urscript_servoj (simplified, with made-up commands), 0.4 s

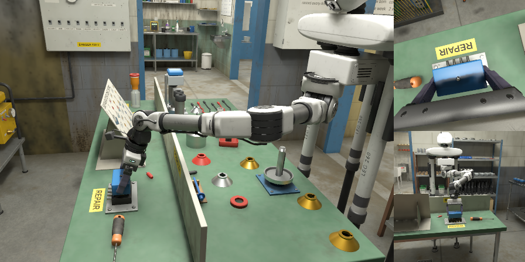R joints -35 95 100 81 99 64 -44, 914 -62 68, 38 -5 -92, -11 -99 0, 100. Torso joints 679. Base. Camera 952 825 608, -29 -88 -38, -95 30 3
servoj([-0.6093, 1.6650, 1.7481, 1.4195, 1.7193, 1.1101, -0.7664])
rq_move(24)
set_torso([0.679])
set_base([0.000, 0.000, 0.0000])

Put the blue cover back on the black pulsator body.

servoj([-0.6087, 1.6620, 1.7504, 1.4194, 1.7224, 1.1068, -0.7679])
rq_move(29)
